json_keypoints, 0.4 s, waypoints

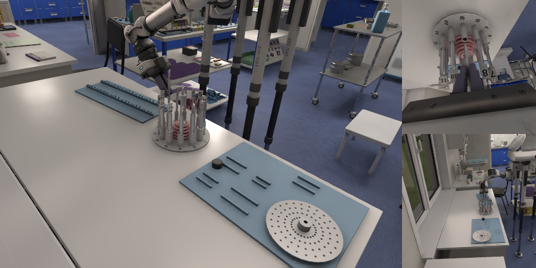R 568 81 143, -9 64 -77, -99 -15 -1, 8. Base. Camera 1138 751 529, -64 -56 -53, -69 72 7
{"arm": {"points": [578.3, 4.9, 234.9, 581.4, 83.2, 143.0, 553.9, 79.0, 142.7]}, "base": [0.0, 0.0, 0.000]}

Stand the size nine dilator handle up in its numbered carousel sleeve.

{"arm": {"points": [576.9, 3.5, 228.9, 576.1, 81.3, 136.9, 556.3, 78.3, 136.8]}, "base": [-0.3, 0.3, 0.000]}
